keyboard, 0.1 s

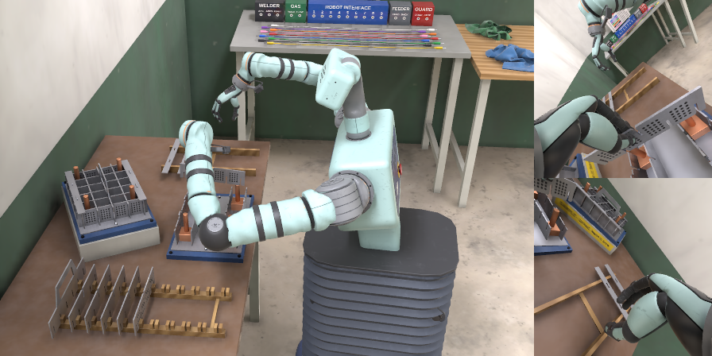R -132 935 1911, 0 100 0, -98 0 -21, 31, tips 13 17 104, 18 61 105, 3 61 105. L -171 941 1592, 4 100 8, 7 8 -99, 0, tips 13 -32 104, 18 -42 106, 3 -46 105. Base. Camera 1105, 0 52 85, 100 0 0

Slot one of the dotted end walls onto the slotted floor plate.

R> w1 x1 L> d2 f9 w11 e2
